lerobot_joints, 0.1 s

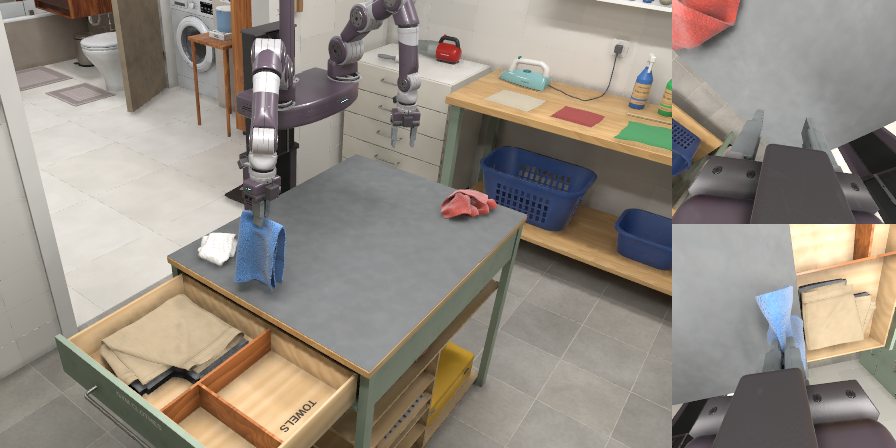R joints 50 69 -19 80 -4 48 -48, 394 -609 1074, -1 -7 -100, 0 -100 7, 9. L joints -8 35 10 126 1 9 -38, 366 143 1043, 0 0 -100, -72 -70 0, 56. Torso joints 886. Base. Camera 1362 -1584 1911, -51 69 -52, 79 61 4
{"right_j1.pos": 50.4, "right_j2.pos": 69.0, "right_j3.pos": -19.4, "right_j4.pos": 79.7, "right_j5.pos": -3.7, "right_j6.pos": 47.8, "right_j7.pos": -47.9, "right_grip.pos": 9, "left_j1.pos": -8.2, "left_j2.pos": 34.8, "left_j3.pos": 9.8, "left_j4.pos": 125.7, "left_j5.pos": 0.7, "left_j6.pos": 9.4, "left_j7.pos": -38.4, "left_grip.pos": 60, "t1.pos": 886.1, "forward.pos": 0.0, "left.pos": 0.0, "turn_left.pos": 0.0}

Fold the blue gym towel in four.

{"right_j1.pos": 50.4, "right_j2.pos": 68.9, "right_j3.pos": -19.4, "right_j4.pos": 79.9, "right_j5.pos": -3.9, "right_j6.pos": 47.6, "right_j7.pos": -47.8, "right_grip.pos": 5, "left_j1.pos": -8.2, "left_j2.pos": 34.8, "left_j3.pos": 9.8, "left_j4.pos": 125.7, "left_j5.pos": 0.8, "left_j6.pos": 9.4, "left_j7.pos": -38.4, "left_grip.pos": 60, "t1.pos": 886.2, "forward.pos": 0.0, "left.pos": 0.0, "turn_left.pos": 0.0}
